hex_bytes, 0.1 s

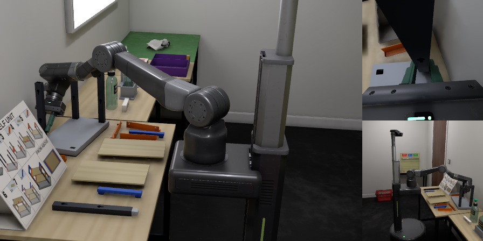R -530 800 1847, -18 72 -67, -96 0 26, 26. Base. Camera 1669, 1 37 93, 100 -3 0

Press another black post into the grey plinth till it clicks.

8067FA7FD8008008009F5800800800
